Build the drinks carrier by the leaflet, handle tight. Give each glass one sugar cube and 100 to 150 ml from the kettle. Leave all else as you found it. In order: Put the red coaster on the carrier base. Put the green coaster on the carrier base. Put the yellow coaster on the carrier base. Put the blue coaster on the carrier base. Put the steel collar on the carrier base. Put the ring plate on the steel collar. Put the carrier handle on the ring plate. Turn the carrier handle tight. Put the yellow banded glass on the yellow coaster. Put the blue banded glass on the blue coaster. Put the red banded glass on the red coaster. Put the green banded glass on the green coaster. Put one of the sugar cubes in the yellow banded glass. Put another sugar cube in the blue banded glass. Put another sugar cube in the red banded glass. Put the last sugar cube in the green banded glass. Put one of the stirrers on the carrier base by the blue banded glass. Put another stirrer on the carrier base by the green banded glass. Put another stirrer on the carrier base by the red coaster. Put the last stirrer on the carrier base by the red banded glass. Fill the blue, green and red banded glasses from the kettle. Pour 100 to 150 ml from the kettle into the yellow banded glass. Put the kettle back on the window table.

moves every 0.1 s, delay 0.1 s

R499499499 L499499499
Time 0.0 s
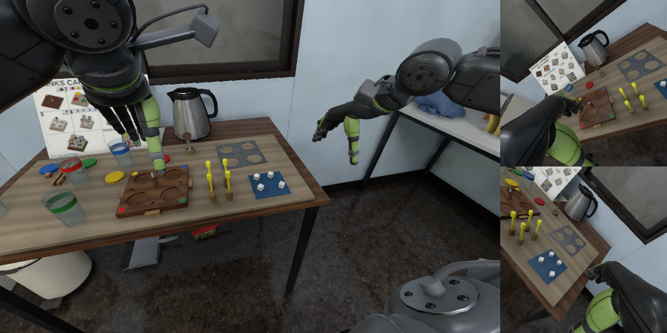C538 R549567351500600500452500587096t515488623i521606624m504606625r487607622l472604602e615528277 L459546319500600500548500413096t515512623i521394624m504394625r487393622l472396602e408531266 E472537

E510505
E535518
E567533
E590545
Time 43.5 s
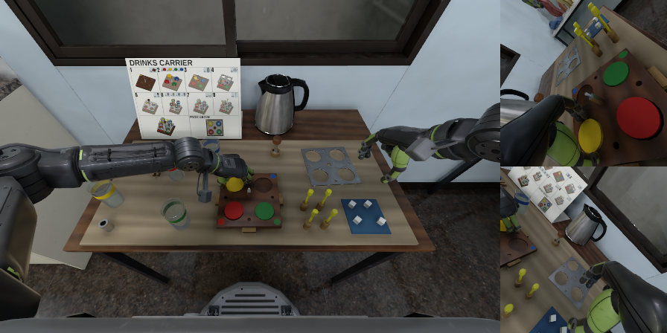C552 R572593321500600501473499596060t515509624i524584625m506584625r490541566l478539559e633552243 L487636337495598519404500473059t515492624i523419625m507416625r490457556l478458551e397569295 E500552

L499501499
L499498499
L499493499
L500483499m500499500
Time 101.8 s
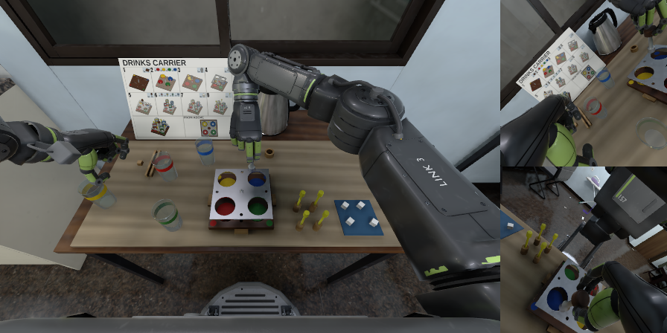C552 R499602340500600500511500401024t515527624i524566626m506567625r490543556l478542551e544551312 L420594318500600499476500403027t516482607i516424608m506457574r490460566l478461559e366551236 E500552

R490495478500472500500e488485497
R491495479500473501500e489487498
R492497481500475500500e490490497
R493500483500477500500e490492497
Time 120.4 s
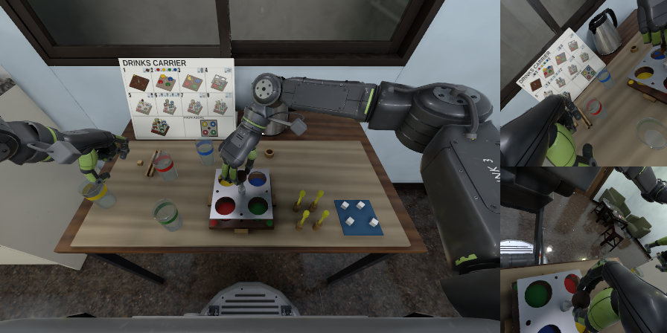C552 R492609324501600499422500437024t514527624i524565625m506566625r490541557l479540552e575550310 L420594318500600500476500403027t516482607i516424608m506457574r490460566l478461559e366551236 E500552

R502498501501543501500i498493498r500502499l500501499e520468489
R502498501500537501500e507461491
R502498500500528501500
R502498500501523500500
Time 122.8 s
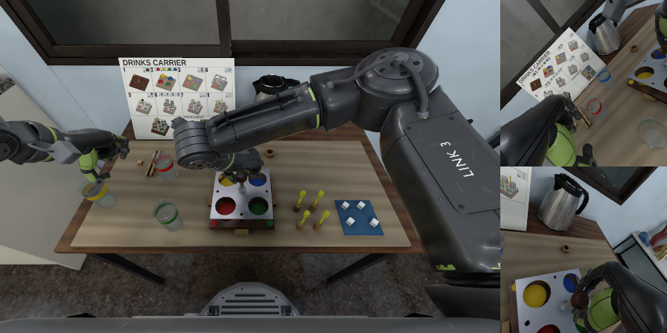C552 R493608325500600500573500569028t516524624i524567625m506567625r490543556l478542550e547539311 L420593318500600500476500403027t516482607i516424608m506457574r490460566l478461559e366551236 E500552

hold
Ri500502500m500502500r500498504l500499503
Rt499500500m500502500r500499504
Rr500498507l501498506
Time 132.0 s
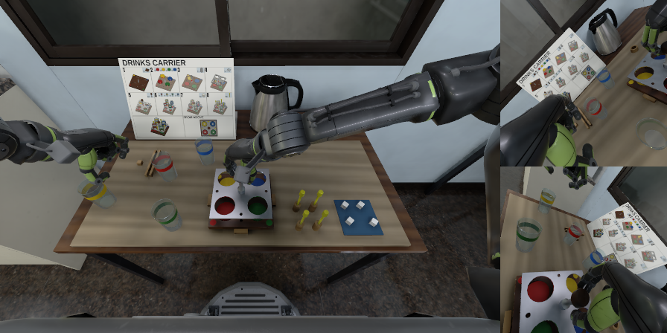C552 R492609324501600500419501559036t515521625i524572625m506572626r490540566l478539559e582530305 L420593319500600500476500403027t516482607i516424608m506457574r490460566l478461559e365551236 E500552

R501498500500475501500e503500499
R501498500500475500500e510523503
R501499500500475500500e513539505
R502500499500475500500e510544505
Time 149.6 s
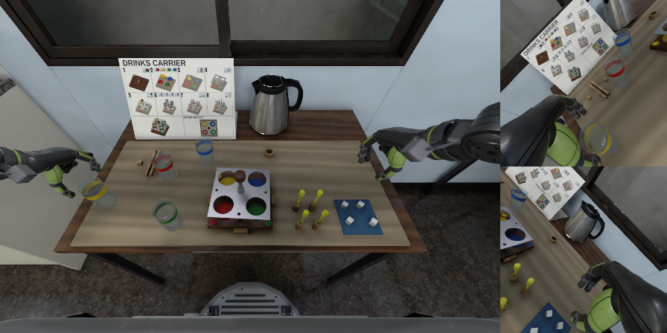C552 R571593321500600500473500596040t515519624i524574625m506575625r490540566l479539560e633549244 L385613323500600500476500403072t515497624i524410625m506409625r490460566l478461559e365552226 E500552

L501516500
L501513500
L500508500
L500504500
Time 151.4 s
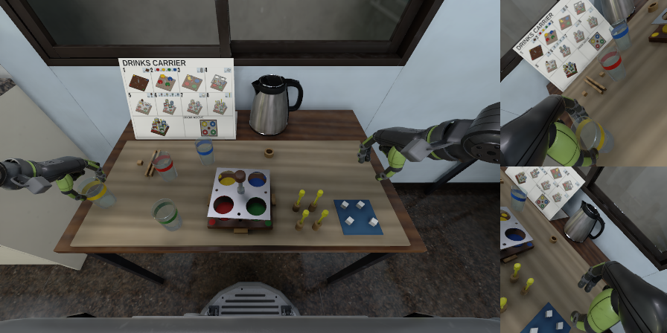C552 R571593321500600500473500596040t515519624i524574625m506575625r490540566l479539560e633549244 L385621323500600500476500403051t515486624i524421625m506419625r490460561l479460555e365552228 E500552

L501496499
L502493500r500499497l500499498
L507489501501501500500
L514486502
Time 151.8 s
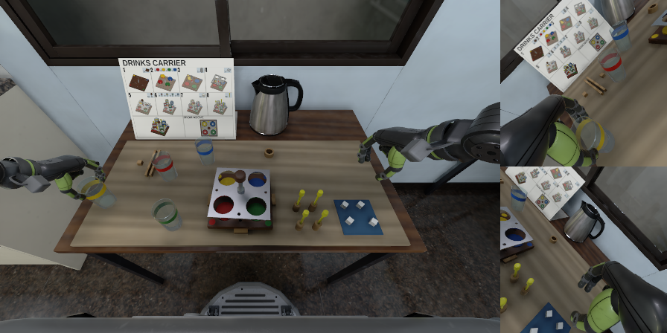C552 R571593321500600500473500596040t515519624i524574625m506575625r490540566l479539560e633549244 L386619323500600500476500403051t515486624i524421625m506419625r490459558l478459552e365552228 E500552

L524484503500502500500
L534485505500503500500t501485498r500499499l500499499
L543487507500503500500
L550489507499504500500
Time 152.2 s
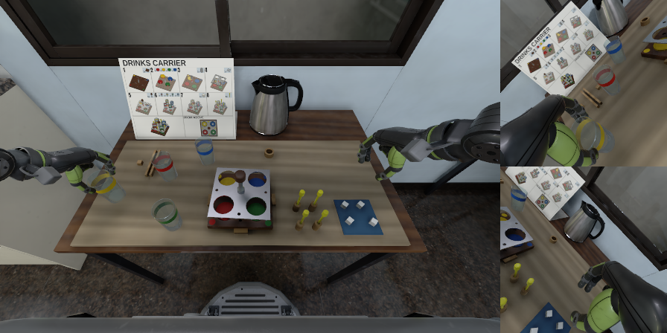C552 R571593321500600500473500596040t515519624i524574625m506575625r490540566l479539560e633549244 L398613325500600500472500404051t515486624i524421625m506419625r490458556l478458551e365552230 E500552

L553490507500504500500
L552491507500504500500
L553491507500504500500
L553491508500504500500e508500542
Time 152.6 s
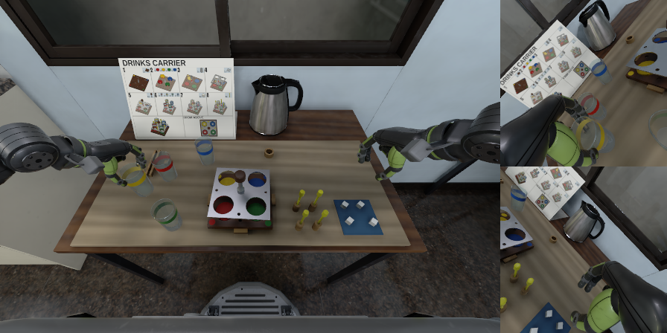C552 R571593321500600500473500596040t515519624i524574625m506575625r490540566l479539560e633549244 L421609328500600500466500406051t515486624i524421625m506419625r490458556l478458551e366553243 E500552

L553490508500505500500e511498544
L553490507500505500500e515499545
L552491507500504500500e519499546
L553490507501504500500
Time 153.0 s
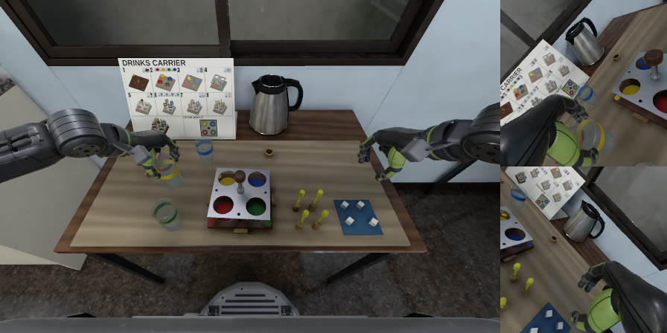C552 R571593321500600500473500596040t515519624i524574625m506575625r490540566l479539560e633549244 L444606332500600499460499408051t515486624i524421625m506419625r490458556l478458551e370553262 E500552

L553491507501504500500
L551491507500504499500
L547493506500504499500
L542496505500504500500
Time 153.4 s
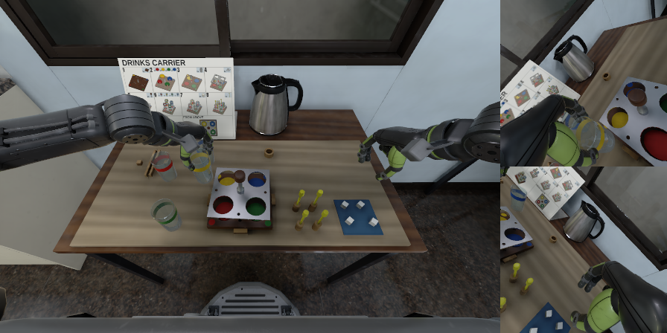C552 R571593321500600500473500596040t515519624i524574625m506575625r490540566l479539560e632549244 L467602335500600500455500411051t515486624i524421625m506419625r490458556l478458551e382553282 E500552

R499499499 L533498504
L523499502501502500500e518498516
L512501500
L504502500
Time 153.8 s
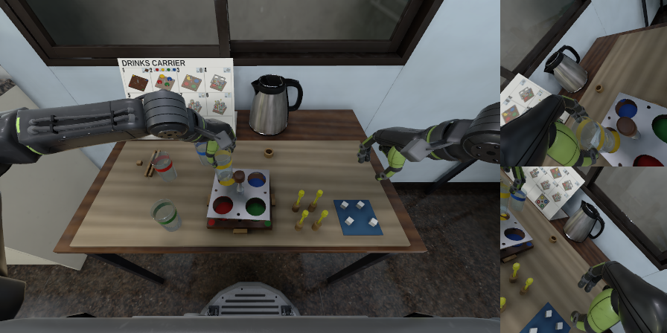C552 R571594321500600500473500596040t515519624i524574625m506575625r490540566l479539560e632549244 L480602337500600500451500413051t515486624i524421625m506419625r490458556l478458551e393553293 E500552

L500502499500500499500
hold
hold
hold
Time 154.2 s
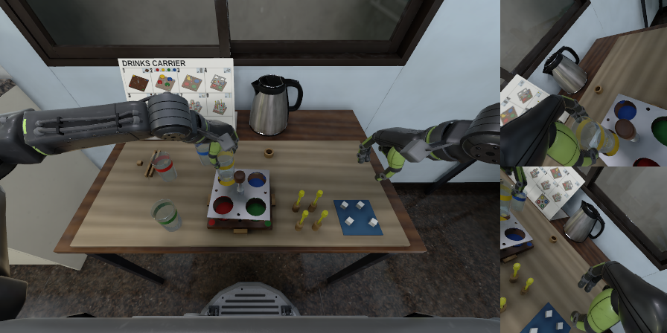C552 R571594321500600500473500596040t515519624i524574625m506575625r490540566l479539560e632549244 L481603337500600500451500413051t515486624i524421625m506419625r490458556l478458551e394553294 E500552

hold
hold
L498498499
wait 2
L499499498
hold
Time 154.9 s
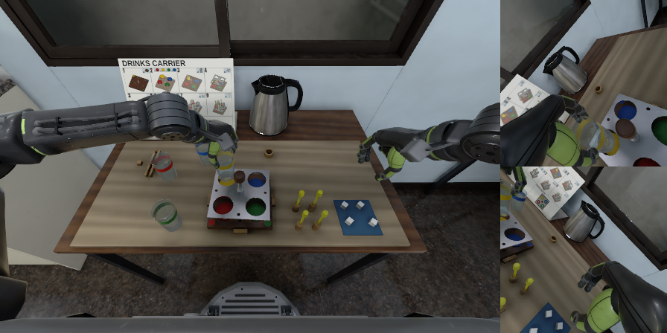C552 R571594321500600500473500596040t515519624i524574625m506575625r490540566l479539560e632549244 L481603337500600500451500413051t515486624i524421625m506419625r490458556l478458551e394553294 E500552

L499500499500500501500
L500502499
L500507498501500501500
L500512497501500502500
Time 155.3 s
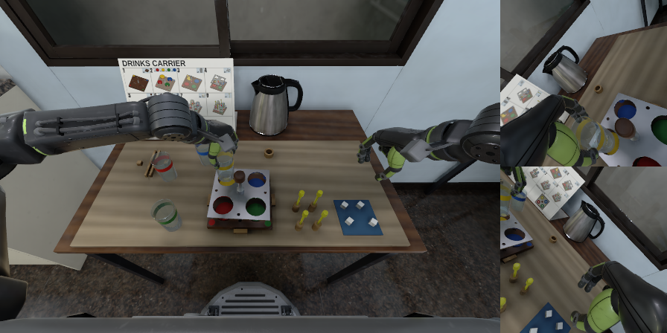C552 R571594321500600500473500596040t515519624i524574625m506575625r490540566l479539560e632549244 L481604337499600500451500413051t515486624i524421625m506419625r490458556l478458551e394554294 E500552

L500515498501500502500
L500517499
L500516499
L499513499
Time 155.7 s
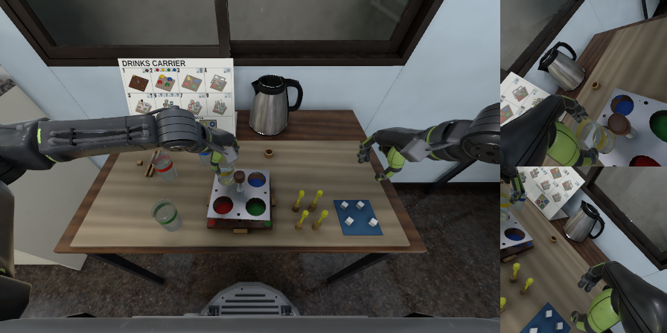C552 R571594321500600500473500596040t515519624i524574625m506575625r490540566l479539560e632549244 L481611337497600501451500413051t515486624i524421625m506419625r490458556l478458551e395557295 E500552

L499508499
L499504499
L499502499t501493499i500503500m500504499
Lt501500500i500500501m500501500
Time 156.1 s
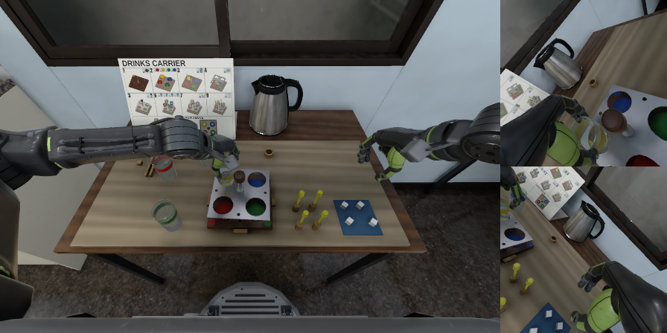C552 R571594321500600500473500596040t515519624i524574625m506575625r490540566l479539560e632549244 L481615337497600501451500413051t515486624i524421625m506419625r490458556l478458551e395560294 E500552

Lt500502500i500498500m500498500
Lt500504500i500496500m500496500
Lt500506500i500494499m500494500r500501502l500501501
Lt500505500i500495500m500496500r500503503l501502505
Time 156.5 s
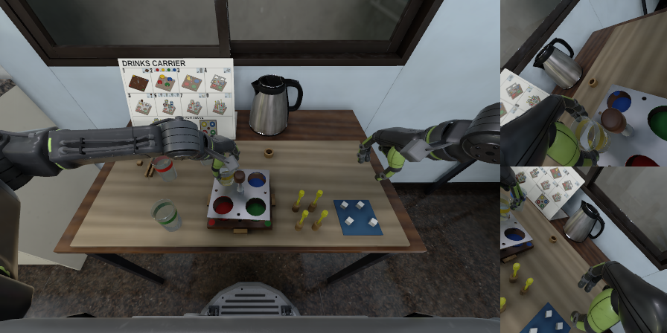C552 R571594321500600500473500596040t515519624i524574625m506575625r490540566l479539560e632549244 L481616337497600501451500413058t515489624i524418625m506416625r490458556l478458551e395560294 E500552

Lt500502500m500499500r500501506l500501503
Ll501502505
Lr500501503l501501504
Lr500500502
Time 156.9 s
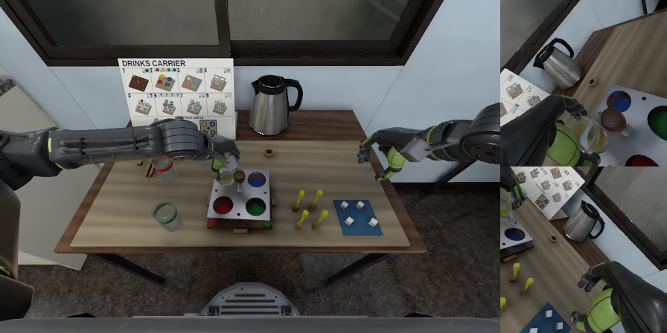C552 R571594321500600500473500596040t515519624i524574625m506575625r490540566l479539560e632549244 L481616337497600501451500413064t515493624i524414625m506413625r490460562l478460556e395560294 E500552

Lr500500502l500500502
Lr500500502
Lr500500502l500500501
L499497499
L499494499
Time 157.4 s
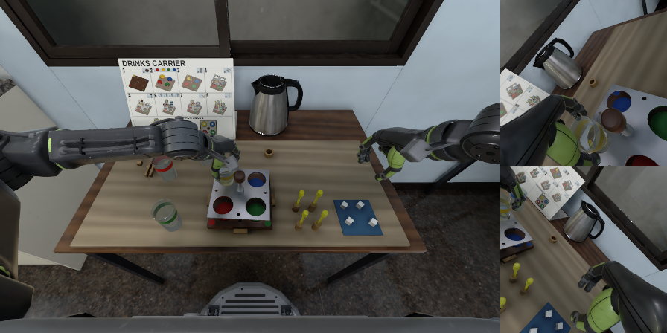C552 R571594321500600500473500596040t515519624i524574625m506575625r490540566l479539560e632549244 L481616337497600501451500413064t515493624i524414625m506414625r490460565l479461559e395560294 E500552

L499488499
L499481499r500500501e500487501
L497477503500499499500
L493477508500497499500
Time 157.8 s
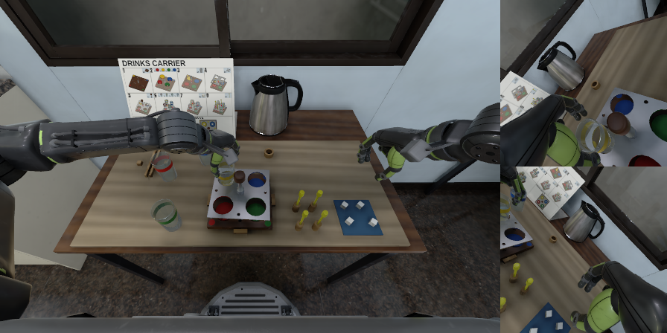C552 R571594321500600500473500596040t515519624i524574625m506575625r490540566l479539560e632549244 L481610337497600501451500413064t515493624i524414625m506414625r490460566l479461559e395557295 E500552

L487482515500496500500t500504500i500496500m500496500
L482488523500494500500
L477496530500492499500
L472503536499491499500
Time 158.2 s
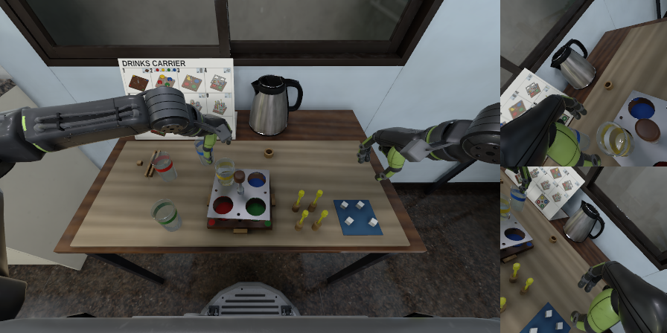C552 R571594321500600500473500596040t515519624i524574625m506575625r490540566l479539560e632549244 L475603345498600501458500409071t515496624i524410626m506410625r490460566l479461559e393553294 E500552

L471508537499491499500
L473510534500491499500e500502500
L478511528501492499500
L484509520501494499500
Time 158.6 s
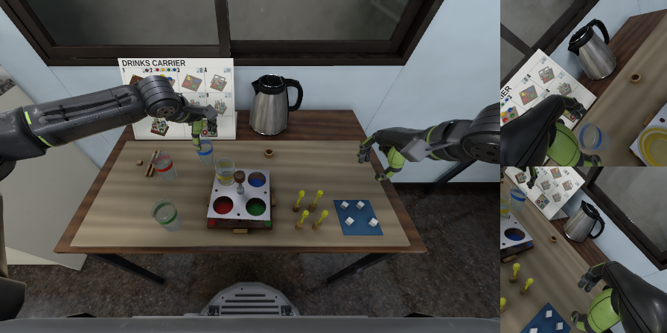C552 R571594321500600500473500596040t515519624i524574625m506575625r490540566l479539560e632549244 L463607361499600499471499404072t515496624i524410625m506410625r490460566l479461559e393554293 E500552

L490508513
L494506506500498500500
L497504501
hold
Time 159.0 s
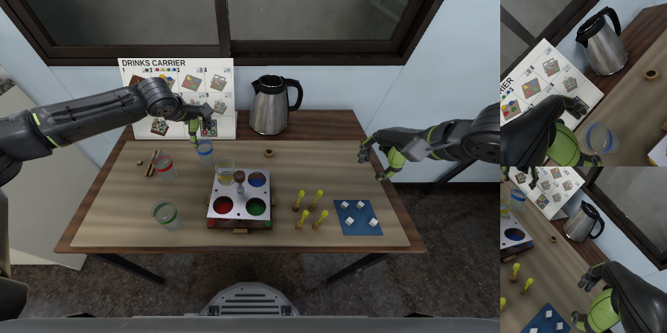C552 R571594321500600500473500596040t515519624i524574625m506575625r490540566l479539560e632549244 L459611366500600499476499403072t515496624i524410625m506410625r490460566l479461559e393556293 E500552

hold
hold
L500502499
L500506499
L500512499
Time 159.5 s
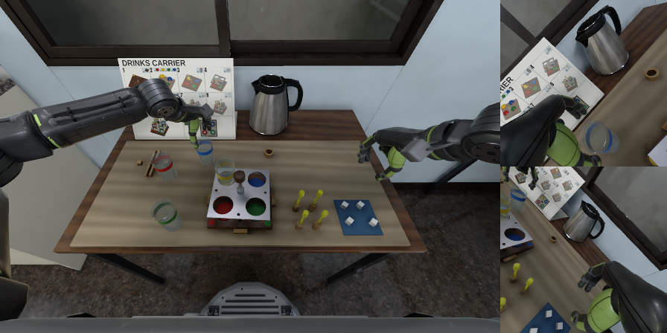C552 R571594321500600500473500596040t515519624i524574625m506575625r490540566l479539560e632549244 L459611366500600500476499403072t515496624i524410625m506410625r490460566l479461559e393557293 E500552

L500516499
L500516499
L499513499
L499509499
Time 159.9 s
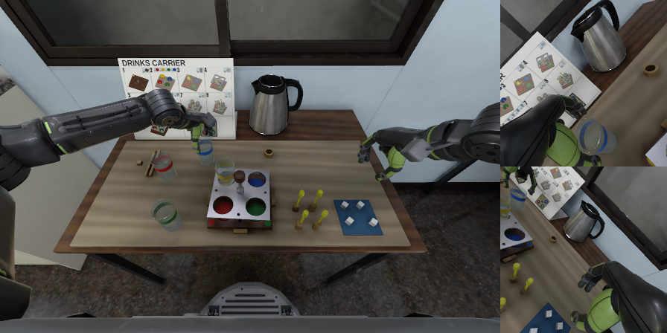C552 R571594321500600500473500596040t515519624i524574625m506575625r490540566l479539560e632549244 L459618366500600499475499403072t515496624i524410625m506410625r490460566l479461559e394560293 E500552

L499504499
hold
L499500499
Lt500493500i500506500m500506500
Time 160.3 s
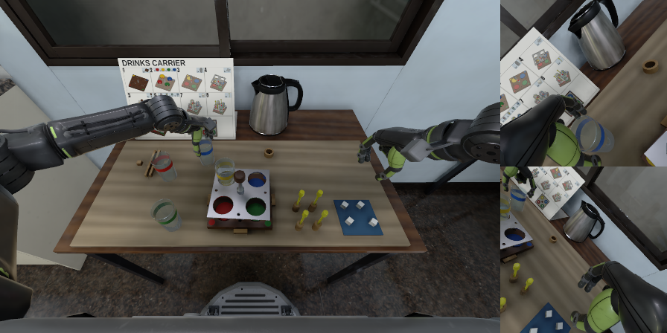C552 R571594321500600500473500596040t515519624i524574625m506575625r490540566l479539560e632549244 L459621366500600500476499403072t515496624i524410625m506410625r490460566l479461559e394561293 E500552

Lt500487500i500512500m500512500
Li500512500m500512500
Lt500496500i499501500m500502500r500500499
Lt500493499i499500499m500501499r500499498l500500498
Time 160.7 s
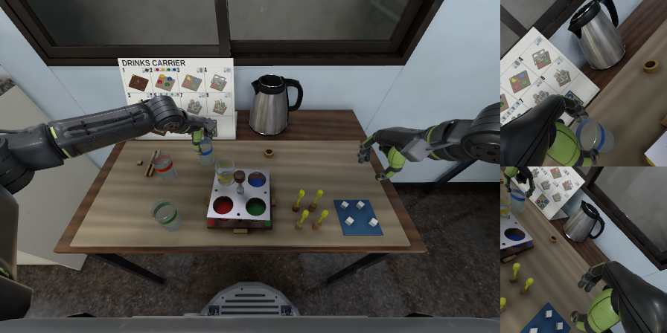C552 R571594321500600500473500596040t515519624i524574625m506575625r490540566l479539560e632549244 L459621366500600500476500403053t515487624i524420626m506419626r490460566l479461559e394561293 E500552

Lt500487499i499503500m500504499r500500497
Li500505500m500506499r500500497l501500497
Lt500487499i500508500m500510499r500500497
Lt501487498i500509499m500510498r500500497l501499498
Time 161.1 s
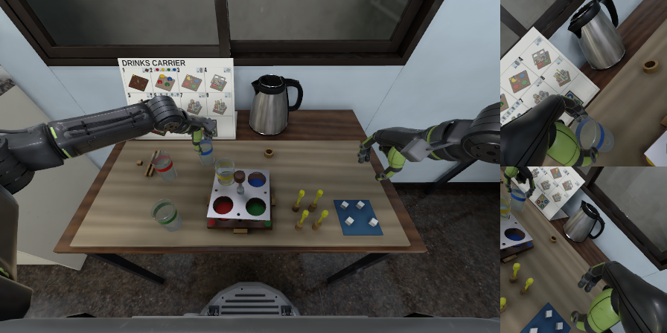C552 R571594321500600500473500596040t515519624i524574625m506575625r490540566l479539560e632549244 L459621366500600499476499403052t515485624i524419626m506417625r490460563l479461557e394561293 E500552

Lt501486498r500500497l500500498
Li499507499r500500497l500500498
Lr500500497l500500498
L500496499
L500492499r499499498l500499498
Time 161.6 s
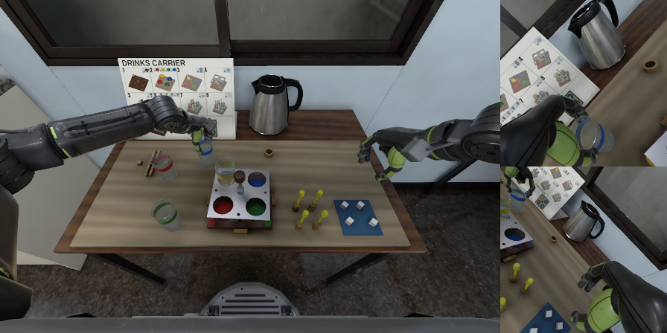C552 R571594321500600500473500596040t515519624i524574625m506575625r490540566l479539560e632549244 L459621366500600499476499403051t515486624i524420625m506419625r491460559l479460554e394561293 E500552

L500485499
L499479499
L499473499r500499499l500499499e498485500
L499468499
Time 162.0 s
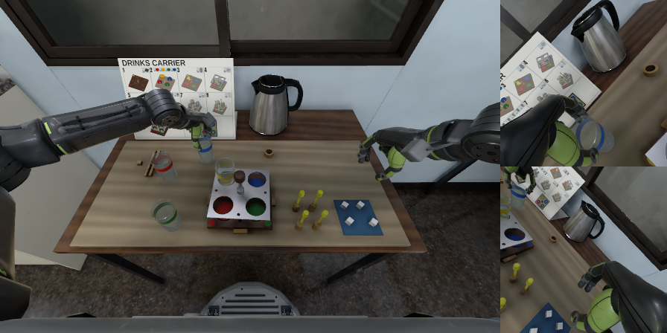C552 R571594321500600500473500596040t515519624i524574625m506575625r490540566l479539560e632549244 L459616366500600499476499403051t515486624i524420625m506419625r490459557l478459552e394559293 E500552

L499465499
L500465499r500498499
L501465498
L503467496
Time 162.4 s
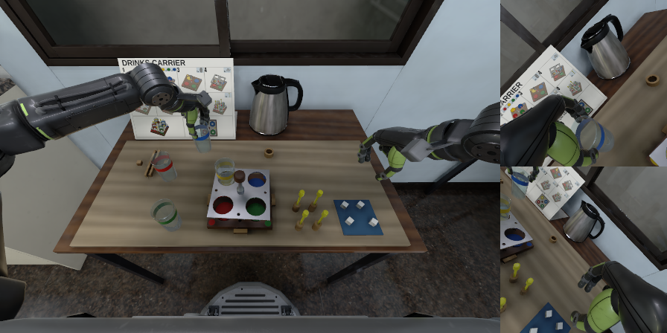C552 R571593321500600500473500596040t515519624i524574625m506575625r490540566l479539560e632549244 L459601366500600500476500403051t515486624i524420625m506419625r490458556l478458551e393552293 E500552

L509471493
L516476488e506486504
L525482482e509487506
L532486477e513491509
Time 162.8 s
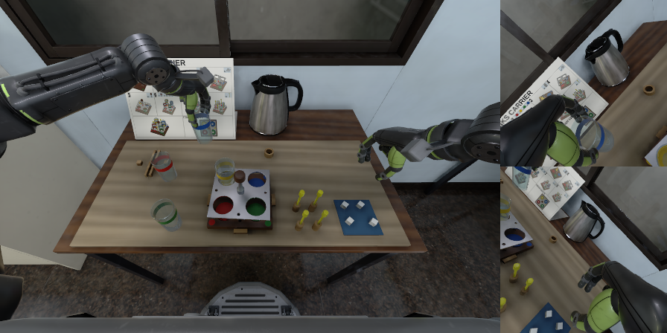C552 R571594321500600500473500596040t515519624i524574625m506575625r490540566l479539560e633549244 L463589363500600500476500403051t515486624i524420625m506419625r490457556l478458551e395547294 E500552

L538491473e516494511
L541493471e521492513
L543495470e526493515
L542494470e529492515
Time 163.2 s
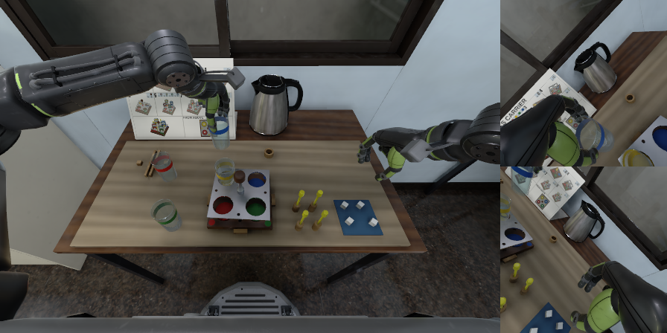C552 R571594321500600500473500596040t515519624i524574625m506575625r490540566l479539560e632549244 L480585352500600500476500403051t515486624i524420625m506419625r490457556l478458551e402543299 E500552

L539497472e528492513
L535500475
L527505480
L519510485
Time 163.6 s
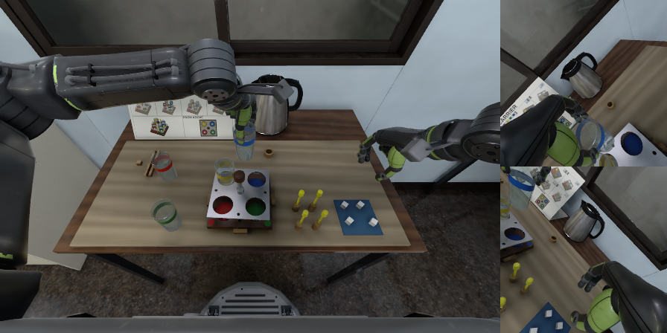C552 R571593321500600500473500596040t515519624i524574625m506575625r490540566l479539560e632549244 L497584341500600500476500403051t515486624i524420625m506419625r490457556l478458551e414540305 E500552

L511517490
L505521495
L501524497
L499523499
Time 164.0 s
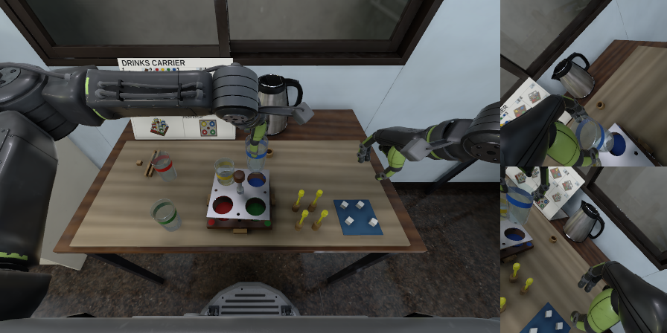C552 R570593321500600500473500596040t515519624i524574625m506575625r490540566l479539560e632549244 L503592336500600499476499403051t515486624i524420625m506419625r490457556l478458551e419543307 E500552

L499521499
L499516499
L499510499
L499506499e500499500
